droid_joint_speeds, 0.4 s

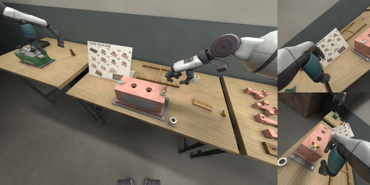R joints 127 69 -105 120 107 -50 -29, 600 -220 224, 2 -1 -100, 32 95 0, 19, tips 24 30 133, 25 85 135, 9 54 92. L joints 144 77 -105 99 103 -63 -8, 707 462 381, -1 -1 -100, -87 49 0, 69, tips 21 -13 153, 29 -103 155, 6 -103 155. Torso joints 443. Base. Head 0 51. Camera 210 1 613, 63 0 -78, 0 -100 0

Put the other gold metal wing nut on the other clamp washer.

[-0.18, 0.14, 0.05, -0.48, 0.37, -0.18, -0.82, 0.84, 0.000, 0.000, 0.000, 0.000, 0.000, 0.000, 0.000, 0.000, 0.000, -0.01, 0.00, 0.00, 0.00, 0.00, 0.00, 0.00, 0.42, 0.000, 0.000, 0.000, 0.000, 0.000, 0.000, 0.000, 0.000, 0.000, 0.003, 0.000, 0.000, 0.000, 0.00, 0.00]
